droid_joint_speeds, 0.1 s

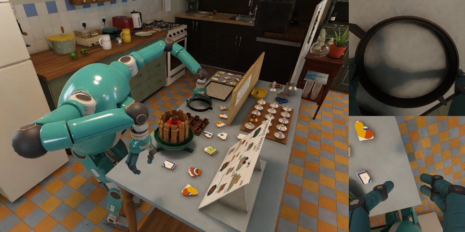R joints 92 104 -60 123 -71 91 -16, 376 -356 184, 0 0 -100, -52 -86 0, 45, tips 0 -32 145, 12 31 147, -12 31 147. L joints 110 86 -117 93 -75 58 -135, 486 435 3, 0 1 -100, -92 -40 -1, 126, tips 0 84 139, 12 -84 140, -12 -84 140. Torso joints 437. Base. Camera 622 -883 803, -19 80 -57, 97 24 1

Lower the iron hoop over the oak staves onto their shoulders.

[0.00, 0.00, 0.00, 0.00, 0.00, 0.00, 0.00, 0.64, 0.000, 0.000, 0.000, 0.000, 0.000, 0.000, 0.000, 0.000, 0.000, 0.28, 0.15, 0.12, 0.09, 0.03, 0.40, 0.12, 0.00, 0.000, 0.000, 0.000, 0.000, 0.000, 0.000, 0.000, 0.000, 0.000, 0.001, 0.000, 0.000, 0.00]
